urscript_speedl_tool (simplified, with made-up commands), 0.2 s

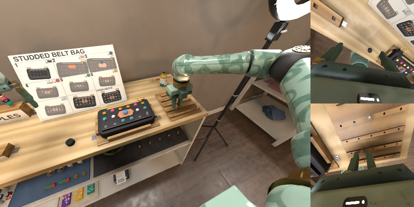R 109 400 401, 0 100 0, 93 0 36, 22. L -455 261 227, 0 100 0, 74 0 67, 110. Base. Camera 1282, 0 70 72, 100 0 0

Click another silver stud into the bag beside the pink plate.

right: speedl(in_tool([-0.002, -0.002, 0.044, 0.00, 0.00, 0.00]), a=5)
right: rq_move(205)
left: speedl(in_tool([0.000, 0.000, 0.000, 0.00, 0.00, 0.00]), a=5)
left: rq_move(0)
set_base([0.000, 0.000, 0.00])
